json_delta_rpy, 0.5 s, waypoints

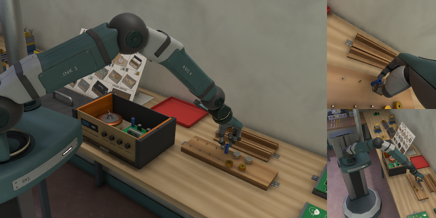R 445 578 56, -3 -4 -100, 57 82 -5, 8, tips 15 31 125, 16 63 125, 7 43 74. Base. Camera 681 -410 722, -39 79 -48, 88 47 5

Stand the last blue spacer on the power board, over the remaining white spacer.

{"arm": {"position": {"x": 0.0, "y": 0.1, "z": 0.2}, "rotation": {"roll": 0.1, "pitch": 0.1, "yaw": 0.1}, "grip": 0.00, "thumb": {"thumb_x": 0.5, "thumb_y": 9.0, "thumb_z": -1.1}, "index": {"index_x": 1.0, "index_y": -8.4, "index_z": -0.9}, "middle": {"middle_x": 0.0, "middle_y": 0.1, "middle_z": -1.5}}, "base": {"forward": 0.1, "left": 0.0, "turn_left": 0.0}}
